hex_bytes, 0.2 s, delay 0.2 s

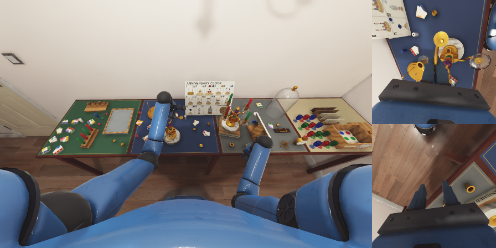R 402 798 295, 0 100 0, -76 0 65, 41. L -88 654 534, 10 96 27, -30 29 -91, 9. Base. Head -1 54. Camera 1681, 0 81 58, 100 0 0

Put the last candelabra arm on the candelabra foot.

8008008008008008009007F98A291F6D477F6BCFFF800800800800800
